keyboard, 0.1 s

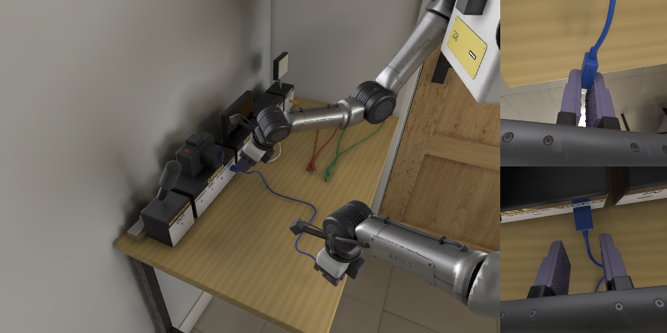R -27 629 812, -45 87 20, 43 2 90, 35. L 165 649 438, -2 100 9, 71 -5 70, 9. Base. Camera 1493, -1 62 78, 100 2 0

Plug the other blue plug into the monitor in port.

R> d5 r1 s3 k1 q1 L> a4 r2 w7 i2 e4 j1 x9
